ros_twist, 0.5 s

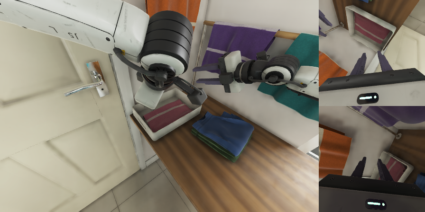R 631 -168 217, 73 54 -43, -22 -42 -88, 44. L 483 21 219, 63 12 -77, -72 44 -53, 44. Base. Head 0 42. Camera 154 0 467, 74 0 -67, 0 -100 0

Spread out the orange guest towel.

right_twist: {linear: {x: 0.033, y: -0.002, z: 0.045}, angular: {x: 0.25, y: -0.47, z: -0.01}}
right_gripper: {position: 0.044}
left_twist: {linear: {x: 0.033, y: 0.009, z: 0.052}, angular: {x: 0.25, y: -0.35, z: -0.32}}
left_gripper: {position: 0.044}
cmd_vel: {linear: {x: 0.000, y: 0.000}, angular: {z: 0.000}}
head: {pan: 0.00, tilt: 0.00}
